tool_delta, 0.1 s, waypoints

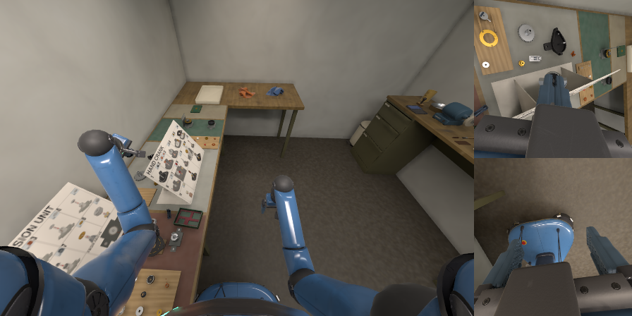R 179 741 350, 0 100 0, 100 0 -1, 94. L -455 457 469, -29 74 60, 37 -49 79, 4. Base. Camera 803, 0 72 69, 100 0 0

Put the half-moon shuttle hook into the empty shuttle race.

R501501501500500500500 L499501501501500501496 B521493498
